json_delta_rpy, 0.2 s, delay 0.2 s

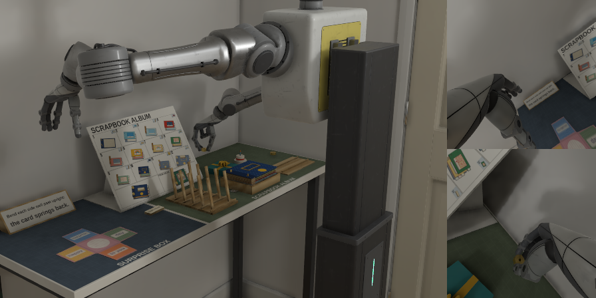R 736 -372 71, 1 0 -100, 95 33 1, 16, tips 16 34 134, 26 66 134, 6 67 134, -12 47 60. L 574 419 339, 0 0 -100, -100 0 0, 104, tips 9 10 133, 25 -112 135, 6 -113 135, -11 -113 131. Base. Camera -759 1417 766, 59 -76 -29, -79 -62 0

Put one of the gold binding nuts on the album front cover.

{"right": {"position": {"x": -20.1, "y": 11.6, "z": 26.2}, "rotation": {"roll": -0.1, "pitch": 0.1, "yaw": 19.8}, "grip": 0.01, "thumb": {"thumb_x": -0.4, "thumb_y": -2.2, "thumb_z": 0.5}}, "left": {"position": {"x": 0.0, "y": -0.3, "z": 0.1}}}
